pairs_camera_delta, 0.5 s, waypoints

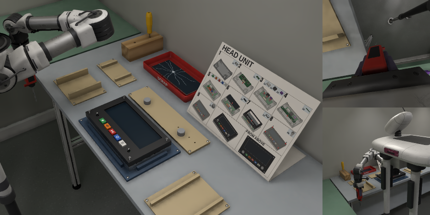R -553 -146 1532, -1 75 66, -81 38 -44, 42. Base. Camera 1804, 1 -76 -65

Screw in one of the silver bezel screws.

position x=-2 y=-112 z=-123 rotation rx=-0.1 ry=-0.1 rz=+0.1 grip=-10 | base forward=+0 left=+0 turn_left=+0.0
